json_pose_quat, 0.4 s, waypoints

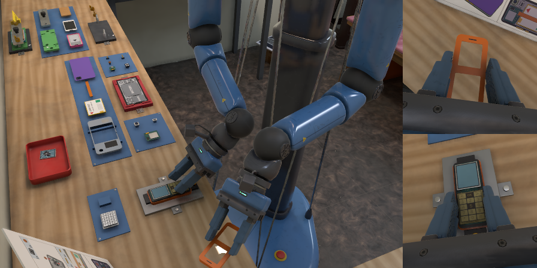R 403 -87 41, 63 -41 -66, -55 -83 0, 37. L 533 128 113, 76 -3 -65, -3 -100 1, 47. Base. Camera 933 339 796, -63 -42 -66, -56 83 1
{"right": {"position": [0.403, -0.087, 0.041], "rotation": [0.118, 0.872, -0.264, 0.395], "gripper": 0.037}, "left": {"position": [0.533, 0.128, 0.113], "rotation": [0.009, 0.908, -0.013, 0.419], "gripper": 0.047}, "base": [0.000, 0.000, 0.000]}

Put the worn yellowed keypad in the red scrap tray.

{"right": {"gripper": 0.034}, "left": {"gripper": 0.037}}
